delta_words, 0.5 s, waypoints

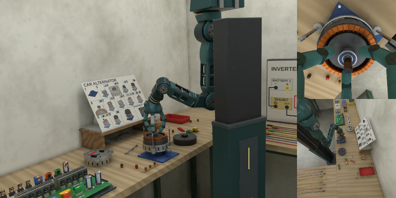R 6 419 1429, 2 100 1, 79 -1 -61, 46, tips 0 -31 152, 27 16 152, -28 16 152. Base. Camera 552, -1 18 98, 100 6 0

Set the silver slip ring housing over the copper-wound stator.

R up 50 tipaway 0 open 1t500499500i501501500m500500500 B500500500
